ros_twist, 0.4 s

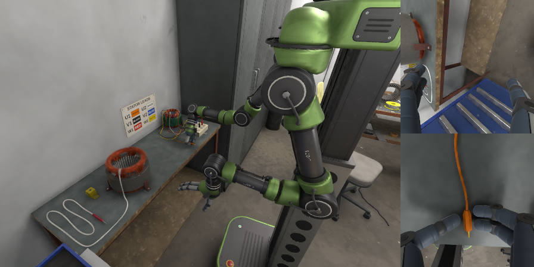R 579 -237 802, 0 2 -100, 1 -100 -2, 18, tips 0 -19 129, 12 17 130, -12 17 131. L 350 220 869, 64 0 -77, -77 0 -64, 126, tips 0 75 145, 12 -74 147, -12 -74 147. Base. Camera 101 746 1578, 32 -78 -53, -92 -38 0

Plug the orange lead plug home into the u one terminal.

right_twist: {linear: {x: -0.004, y: 0.001, z: -0.004}, angular: {x: 0.00, y: 0.00, z: 0.00}}
right_gripper: {position: 0.012}
right_thumb: {thumb_x: 0.000, thumb_y: 0.013, thumb_z: 0.000}
right_index: {index_x: 0.000, index_y: -0.012, index_z: 0.000}
right_middle: {middle_x: 0.000, middle_y: -0.012, middle_z: 0.000}
left_twist: {linear: {x: 0.000, y: 0.000, z: 0.000}, angular: {x: 0.00, y: 0.00, z: 0.00}}
left_gripper: {position: 0.126}
left_thumb: {thumb_x: 0.000, thumb_y: 0.000, thumb_z: 0.000}
left_index: {index_x: 0.000, index_y: 0.000, index_z: 0.000}
left_middle: {middle_x: 0.000, middle_y: 0.000, middle_z: 0.000}
cmd_vel: {linear: {x: 0.000, y: 0.000}, angular: {z: 0.000}}
